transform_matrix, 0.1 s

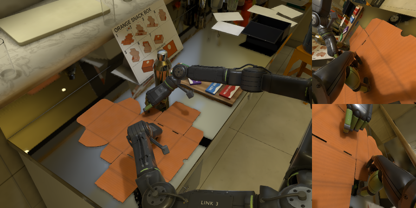R 679 -147 2, 25 1 -97, 34 94 10, 30, tips 16 16 107, 16 78 107, 6 44 74, -10 41 66, -22 39 60. L 577 17 0, 24 0 -97, -2 100 -1, 29, tips 16 -16 107, 16 -77 107, 6 -44 75, -10 -41 66, -22 -39 59. Base. Camera 115 620 911, 43 -60 -67, -82 -58 -1
right matrix: -0.906 0.338 0.255 0.679 0.352 0.936 0.012 -0.147 -0.235 0.100 -0.967 0.002; gripper: 0.030; thumb: 0.016 0.016 0.107; index: 0.016 0.078 0.107; middle: 0.006 0.044 0.074; ring: -0.010 0.041 0.066; little: -0.022 0.039 0.060
left matrix: -0.970 -0.021 0.244 0.577 -0.023 1.000 -0.004 0.017 -0.244 -0.009 -0.970 0.000; gripper: 0.029; thumb: 0.016 -0.016 0.107; index: 0.016 -0.077 0.107; middle: 0.006 -0.044 0.075; ring: -0.010 -0.041 0.066; little: -0.022 -0.039 0.059
base: 0.000 0.000 0.000

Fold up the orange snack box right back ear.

right matrix: -0.906 0.338 0.253 0.681 0.352 0.936 0.012 -0.142 -0.233 0.101 -0.967 -0.001; thumb: 0.016 0.015 0.107; index: 0.016 0.077 0.107; middle: 0.006 0.044 0.075; little: -0.021 0.039 0.060
left matrix: -0.971 -0.019 0.236 0.576 -0.021 1.000 -0.006 0.017 -0.236 -0.011 -0.972 -0.020; gripper: 0.032; thumb: 0.016 -0.015 0.107; index: 0.015 -0.079 0.109; little: -0.021 -0.039 0.059
